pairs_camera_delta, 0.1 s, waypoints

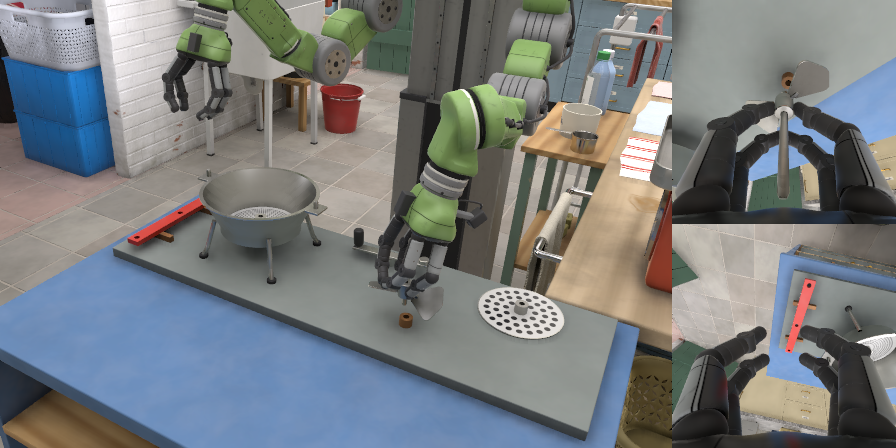R -265 -214 1156, -26 93 28, 93 31 -18, 37, tips 18 -27 147, 18 26 147, -18 26 147, -18 -26 147. L 86 82 893, -35 86 37, 28 47 -84, 16, tips 19 16 147, 18 -16 146, -18 -6 143, -18 6 143. Base. Camera 595, 4 -87 -48

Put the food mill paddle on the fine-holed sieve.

R: position x=+0 y=+0 z=+0 rotation rx=-0.1 ry=+0.0 rz=+0.1 grip=+1 thumb thumb_x=+0 thumb_y=+0 thumb_z=+0 index index_x=+0 index_y=+0 index_z=+0 middle middle_x=+0 middle_y=+0 middle_z=+0 ring ring_x=+0 ring_y=+0 ring_z=+0 | L: position x=-17 y=-36 z=-3 rotation rx=+0.1 ry=+0.4 rz=-0.1 grip=-14 thumb thumb_x=+0 thumb_y=-13 thumb_z=-5 index index_x=+0 index_y=+18 index_z=-7 middle middle_x=+0 middle_y=+8 middle_z=-3 ring ring_x=+0 ring_y=-8 ring_z=-4 | base forward=-1 left=+0 turn_left=+0.0
